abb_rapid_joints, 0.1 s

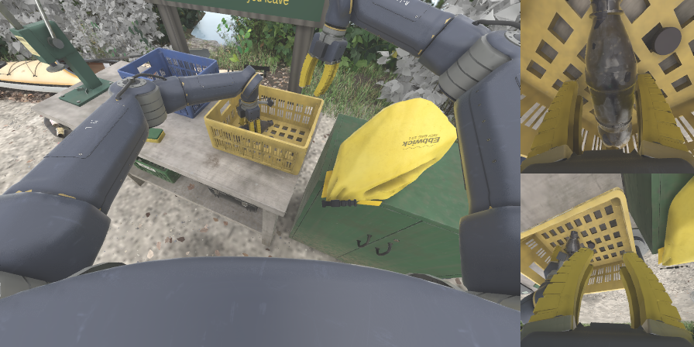R joints 95 27 -85 72 -119 117 -126, 695 -162 1126, -7 14 -99, -74 -67 -5, 46. L joints 82 14 -96 68 -126 95 -33, 707 70 908, 4 3 -100, -85 -52 -5, 88. Camera 91 2 1473, 56 2 -83, 3 -100 0
T_ROB_R: MoveAbsJ [94.8,27.2,-85.0,71.6,-118.8,117.0,-126.2], vmax, fine, tool0;
T_ROB_R: g_MoveTo 46.3;
T_ROB_L: MoveAbsJ [81.9,14.5,-95.8,67.7,-126.2,95.5,-33.0], vmax, fine, tool0;
T_ROB_L: g_MoveTo 88.2;

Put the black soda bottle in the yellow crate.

T_ROB_R: g_MoveTo 45.6;
T_ROB_L: g_MoveTo 87.9;
